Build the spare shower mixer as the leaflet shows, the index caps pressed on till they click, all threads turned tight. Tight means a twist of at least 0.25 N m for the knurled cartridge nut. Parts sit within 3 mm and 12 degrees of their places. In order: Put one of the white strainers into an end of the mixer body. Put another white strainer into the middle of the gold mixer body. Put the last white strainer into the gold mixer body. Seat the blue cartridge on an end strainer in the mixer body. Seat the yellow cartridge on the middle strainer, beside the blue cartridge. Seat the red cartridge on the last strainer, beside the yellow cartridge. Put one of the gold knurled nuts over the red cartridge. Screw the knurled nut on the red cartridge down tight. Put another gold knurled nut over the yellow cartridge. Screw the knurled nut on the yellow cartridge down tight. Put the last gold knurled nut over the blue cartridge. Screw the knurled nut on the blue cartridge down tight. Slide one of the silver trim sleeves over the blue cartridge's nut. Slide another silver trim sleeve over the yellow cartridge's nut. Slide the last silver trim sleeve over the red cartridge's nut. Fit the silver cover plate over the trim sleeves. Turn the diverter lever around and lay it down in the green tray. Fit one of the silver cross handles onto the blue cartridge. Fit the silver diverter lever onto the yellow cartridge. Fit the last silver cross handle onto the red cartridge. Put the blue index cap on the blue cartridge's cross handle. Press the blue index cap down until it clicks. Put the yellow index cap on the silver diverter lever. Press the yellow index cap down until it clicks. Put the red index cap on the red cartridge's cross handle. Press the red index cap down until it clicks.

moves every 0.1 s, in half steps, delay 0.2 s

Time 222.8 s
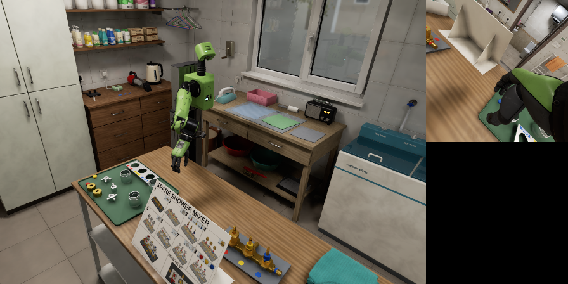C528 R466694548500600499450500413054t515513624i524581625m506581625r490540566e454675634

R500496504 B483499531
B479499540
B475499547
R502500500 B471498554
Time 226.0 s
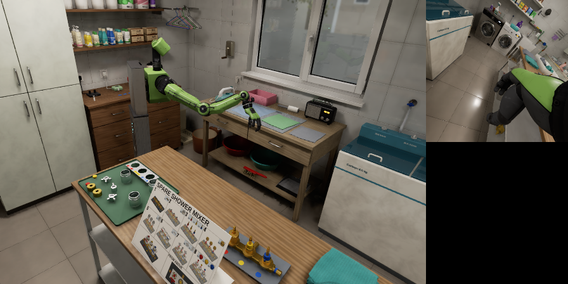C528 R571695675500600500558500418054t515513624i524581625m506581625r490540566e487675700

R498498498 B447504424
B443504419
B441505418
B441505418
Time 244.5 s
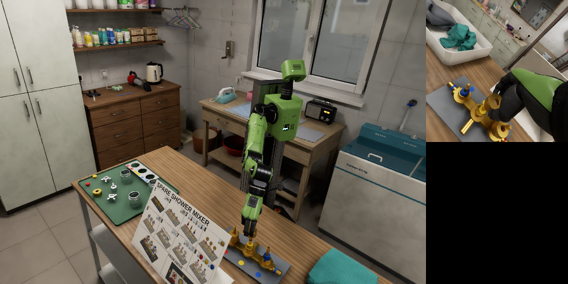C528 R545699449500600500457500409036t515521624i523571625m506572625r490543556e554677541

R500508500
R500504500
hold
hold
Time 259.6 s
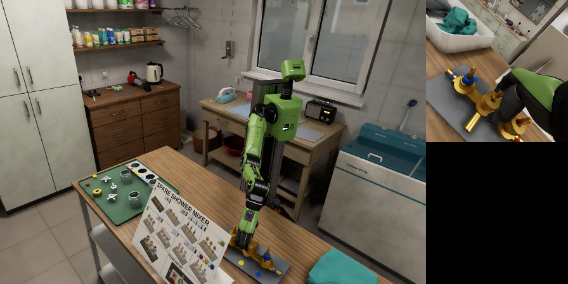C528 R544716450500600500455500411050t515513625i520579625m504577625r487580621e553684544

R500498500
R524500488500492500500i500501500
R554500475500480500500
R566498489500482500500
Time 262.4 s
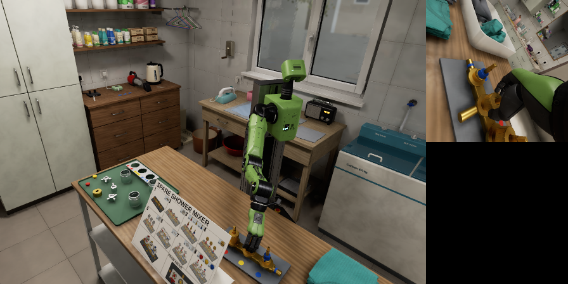C528 R545717450474597501494499400041t515521625i521580626m504573626r487570622e555685545

hold
R498500498500508494500t503530490i499485497m501487496r500497500
R498498498498518486500
R496498498498526482500
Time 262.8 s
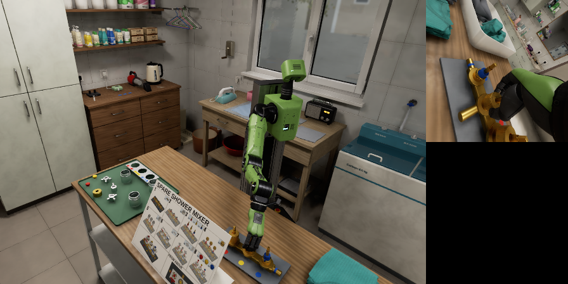C528 R545717450474597501493500400035t515524624i521575625m503573625r487572622e555685545

R496498498496528482500
R496498500496528482500
R494500500494528482500t508531489i499487497
R494500500494530482500
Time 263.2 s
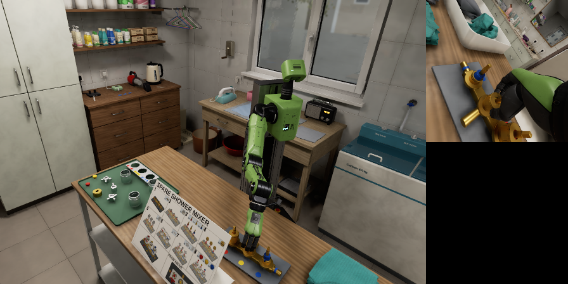C528 R546717450486599503477500403035t512524624i521574625m504573625r487569622e555684544

R494500502494530482500
R494500502492528484500
R494500504492528484500t511532489
R496500504492528484500
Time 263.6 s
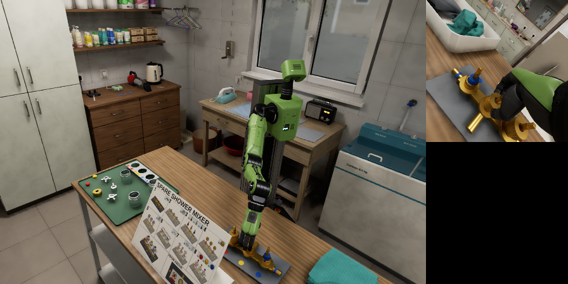C528 R546717449499600500458500409034t510524624i521573625m504573625r487569622e554684544

R496500502490528484500
R496500504488528484500t514531489
R496502504488526486500
R496502502492518490500
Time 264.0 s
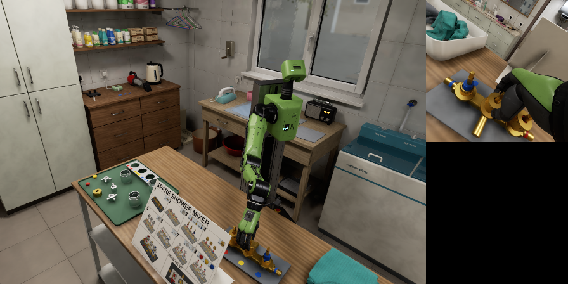C528 R545717450510599493441500419034t509524624i522573625m504573625r487569622e553686546

Rt516531489
hold
hold
R500502498500500500500t518531489i498486497
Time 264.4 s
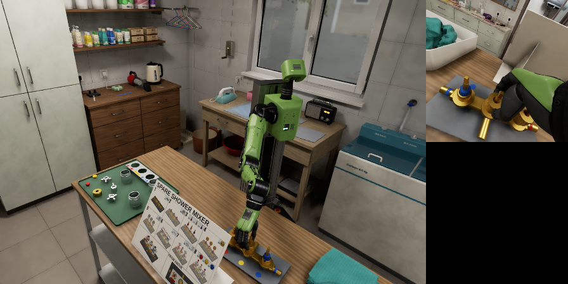C528 R545717450515598485432500427034t509525624i522573625m504572625r487569622e552689547

hold
hold
Rt518532489m500487497
Rt512523494i498490498m500491498
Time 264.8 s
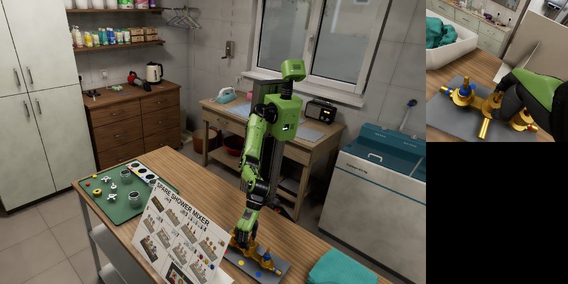C528 R545717450515598486432500426034t510524624i522574625m504572625r487569622e552688547

Rt504507499i499497499m500497499
Rt500499500i500501500m500501500r500501500
R500502500t500498500i500503500m500502500r500503500
Rt502498500i500504500m500504500r500504500
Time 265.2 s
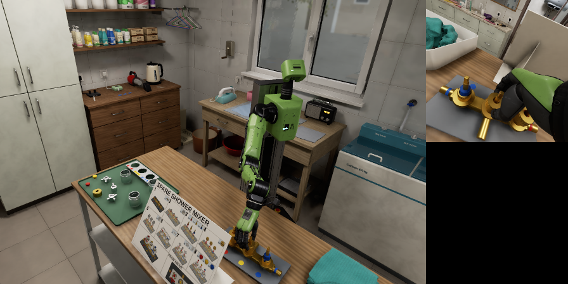C528 R545717450515598485432499426036t509523624i521574625m504573625r487569622e552688547

Rt502496500i500505500m500505500r500506500
Rt504487500i500510500m500512500r500512500
Rt504489500i500507500m500508500r500511500
Rt504493500i500503500m500504500
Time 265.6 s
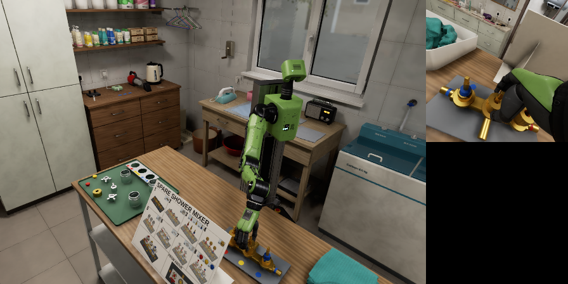C528 R545717449515598485432500427044t510519624i521579625m504577625r487574622e552689547

hold
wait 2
R500498500
R500486502502500500500
R498470502504496502500
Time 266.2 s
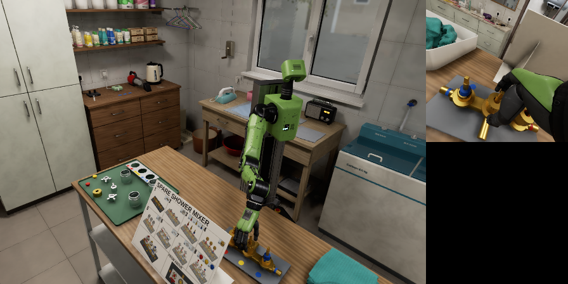C528 R545717450515598485432500427059t514510624i521583625m504584625r487583622e552689547

R500454500506488508500
R500444498510478512500
R496438500512474516500
R486436506512474516500
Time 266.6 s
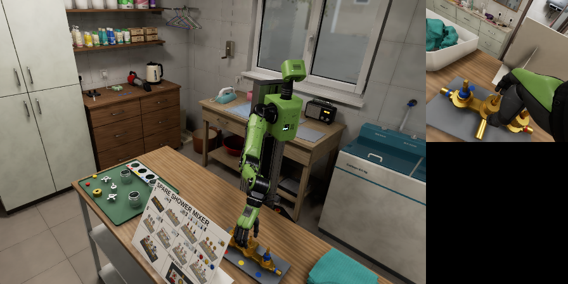C528 R545711450513598489435500424059t514510624i521583625m504583625r487583622e552686545

R470446512510484514500
R454458519506494510500
R434474527504510506500
R420490533502524502500
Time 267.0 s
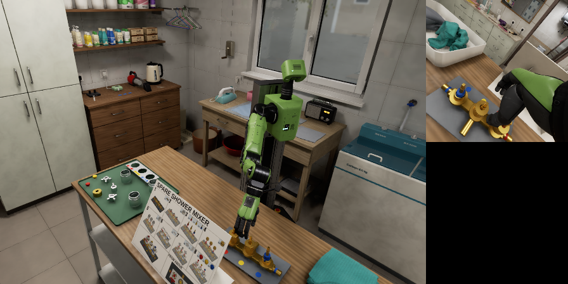C528 R541699451503600498448500414059t514510624i521583625m504583625r487583622e551678542

R413498537500532500500
R411498539500532500500
R413500539500532500500
R417500537500532500500
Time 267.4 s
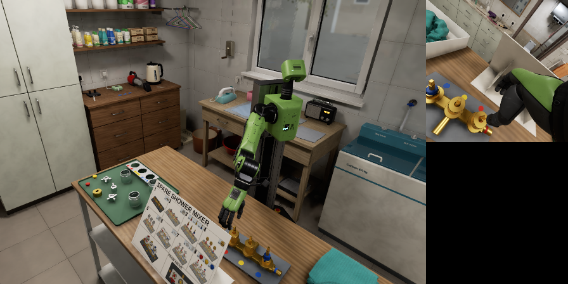C528 R525695458500600500437500423059t514510624i521583625m504583625r487583622e543677544

R422500533500528500500
R430500531500524500500
R442500527500520502500
R458500521500514502500
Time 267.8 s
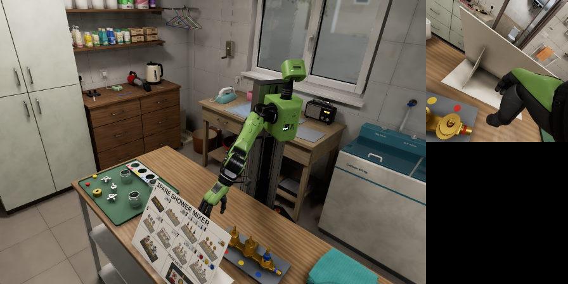C528 R507695465500600500421500439059t514510624i521583625m504583625r487583622e534676548

R478500510500508500500
R492500504
hold
hold
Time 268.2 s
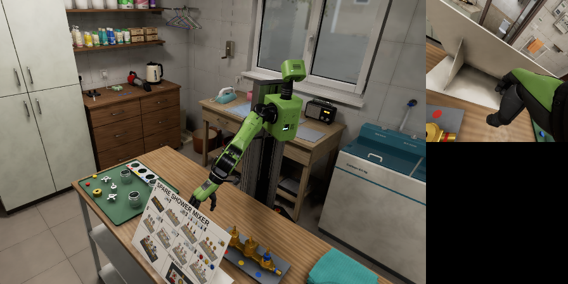C528 R498695469500600500414500449059t514510624i521583625m504583625r487583622e529675550

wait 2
Ri500501500
Rt500495501i500507501m500504500r500494499
Rt500487501i501515501m501511501r501473488
Rt501482499i502516500m502518500r502461469
Rt501483498i502514498m502519500r502464454
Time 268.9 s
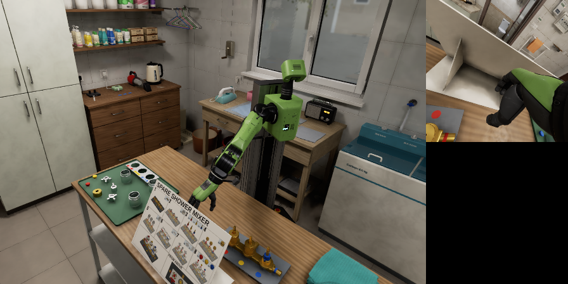C528 R497695469500600500414500449061t514509624i521585625m504584625r487583622e529675550

Ri502508498r502483458
Ri501505499
hold
Rr500500497
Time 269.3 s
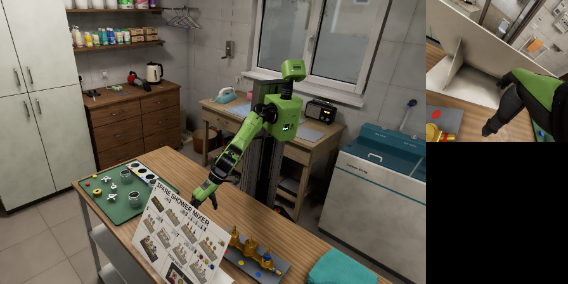C528 R497695469500600500414500449096t515489623i523604625m506605626r490540577e529675550

Rr500500498
Rt500508501i500489501m500492499
Rt500512501i500486501m500488499
R500498500t500512501i500487500m500489500
Rt500512500i500489500m500487500
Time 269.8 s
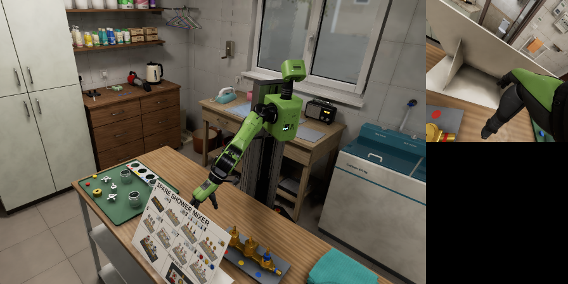C528 R497695469500600500414500449096t515489623i524603625m506605626r490540566e529675550

Rt500512500i500489500m500487500
Rt500511500i500494500m500488500
Rt500506500i500495500m500495500
Rt500501500i500499500m501500500
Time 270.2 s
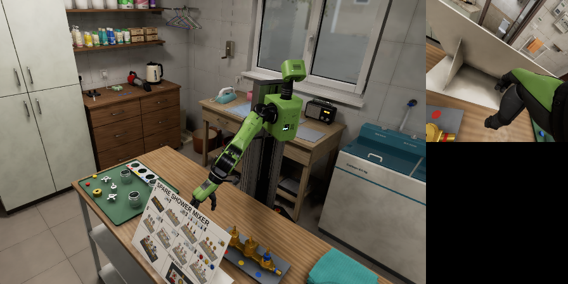C528 R497695469500600500414500449067t515505624i524586625m506588625r490540566e529675550

Rt500507500i500495500m500497500r500500499
Rt500501500i500499500m500499500r501500500 B499500501
Rt500508500i500496500m500495500r500500499 B497500503
Rt500498500i500501500m501500500r500500501 B493500506
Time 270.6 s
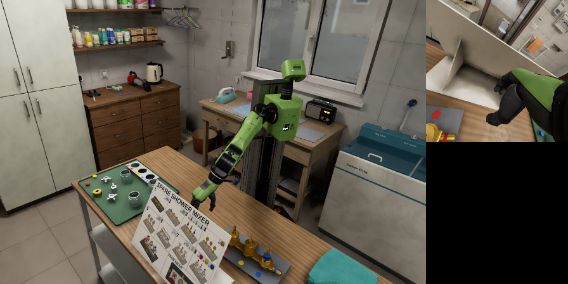C528 R497695469500600500414500449053t515513624i524580625m506582625r490540566e529675550

Rm500501500 B488500509
Ri500502500m500502500 B484500512
B481500515
B478500519
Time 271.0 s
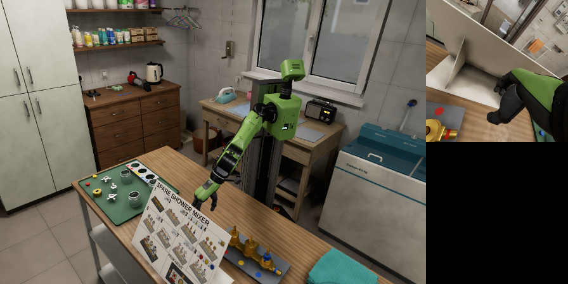C528 R500695470500600500415500447052t515514624i524580625m506581625r490540566e530675552

B474499522
R502498502 B470499525
R504498502 B466499526
B462499528
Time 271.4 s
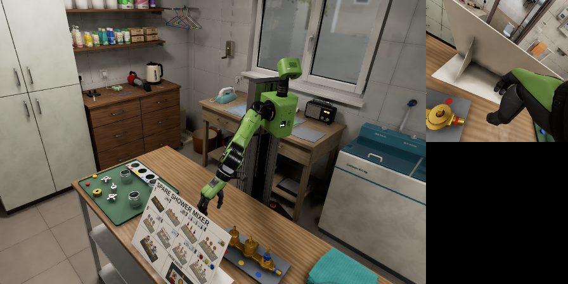C528 R507695474500600500419500442054t515513624i524581625m506581625r490540566e532675556

B459499532
B456499535
B453498537
B450498540
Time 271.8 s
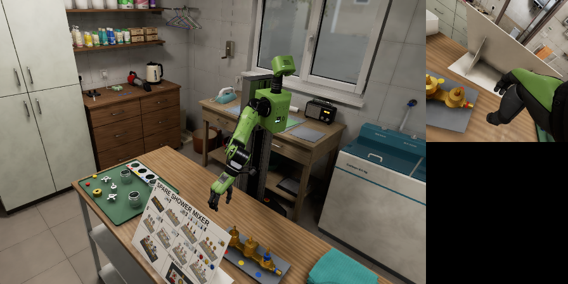C528 R517695482500600500424500435054t515513624i524581625m506581625r490540566e534675565

B447498541
B445498543
B442497546
B439497548
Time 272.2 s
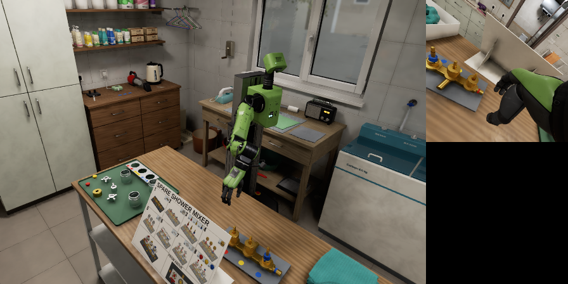C528 R530695493500600500432500426054t515513624i524581625m506581625r490540566e537675578

B437497548
B434497550
B433497553
B431496554
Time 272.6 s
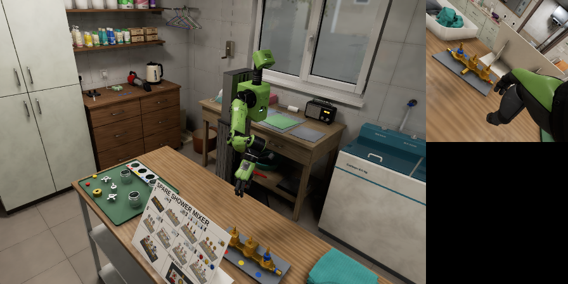C528 R544695508500600500444500417054t515513624i524581625m506581625r490540566e538675593

R502500500 B430496555
R502500500 B428496555
B426496557
B426496558
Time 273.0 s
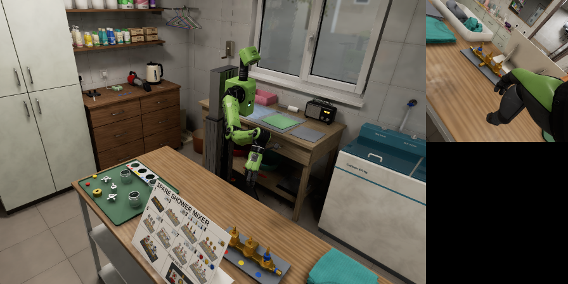C528 R556695528500600500459500409054t515513624i524581625m506581625r490540566e536675610

B425496558
B424495559
B424495560
B424495559
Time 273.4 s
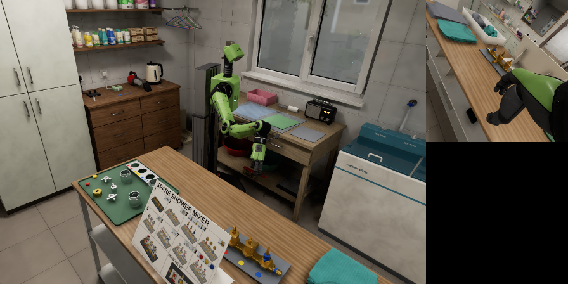C528 R565695551500600500475500403054t515513624i524581625m506581625r490540566e531675628

B423495558
B423495558
B424496558
B425496557
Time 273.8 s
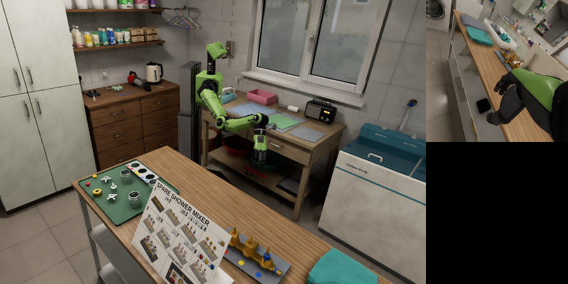C528 R571695576500600500494500400054t515513624i524581625m506581625r490540566e523675645

B426495558
B427495558
B428496555
B429496553
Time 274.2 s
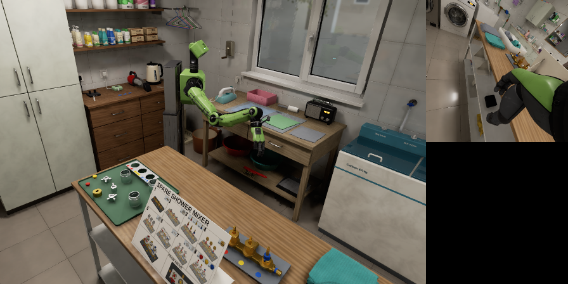C528 R571695601500600500512500401054t515513624i524581625m506581625r490540566e512675660

B430496553
B433496551
B435496550
B436497548
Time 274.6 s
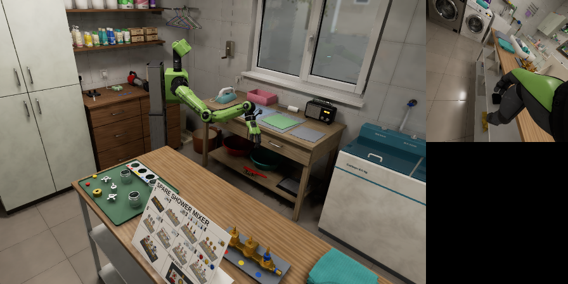C528 R567695624500600500528500404054t515513624i524581625m506581625r490540566e499675673

B438497545
B441497543
B444497542
B446498539
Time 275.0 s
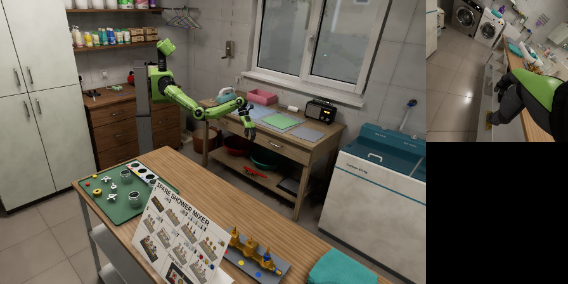C528 R561695644500600500543500410054t515513624i524581625m506581625r490540566e485675682

B449498536
B452498534
R500500498 B455499532
B459499529
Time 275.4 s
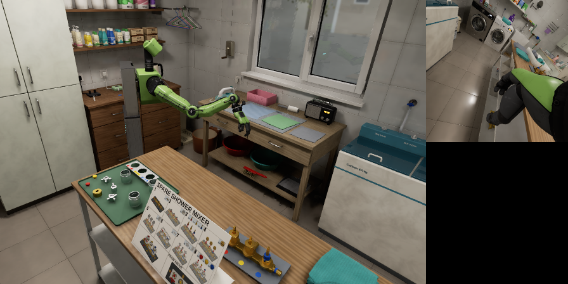C528 R553695660500600500554500416054t515513624i524581625m506581625r490540566e473675688

B462499528
B465499525
B469499522
B472500519
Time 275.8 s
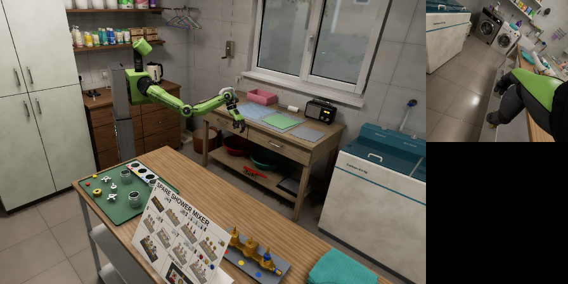C528 R546695671500600500562500421054t515513624i524581625m506581625r490540566e463675691

B476500516
R500500498 B480500514
B484500513
B487500510
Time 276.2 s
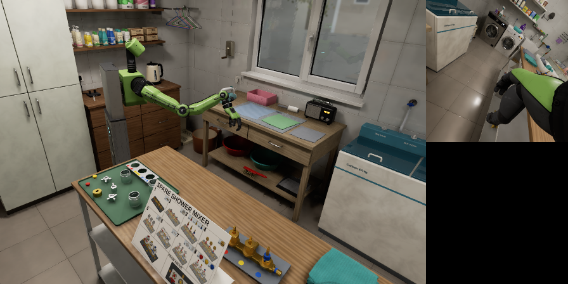C528 R540695677500600500566500425054t515513624i524581625m506581625r490540566e456675693

B491500508
B495500505
B498500502
B498500496
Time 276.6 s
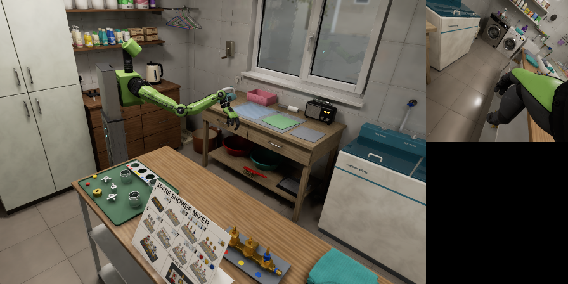C528 R538695679500600500568500427054t515513624i524581625m506581625r490540566e452675693

B497500486
B494500474
R498498496 B492500464
B490500455
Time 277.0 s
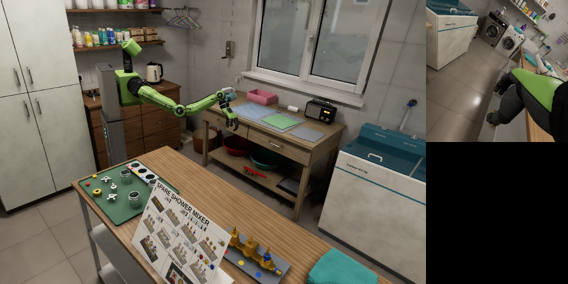C528 R535695673500600500566500425054t515513624i524581625m506581625r490540566e450675690

R498498496500500500500 B488501447
B486501440
B485501434
B484501428
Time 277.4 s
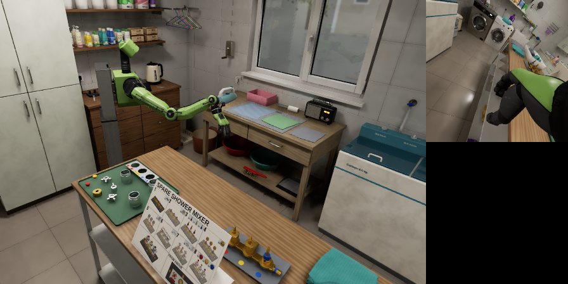C528 R519695644500600500555500416054t515513624i524581625m506581625r490540566e439675675

R500500500 B483501423
B482501420
B481502417
R498498500 B481502415
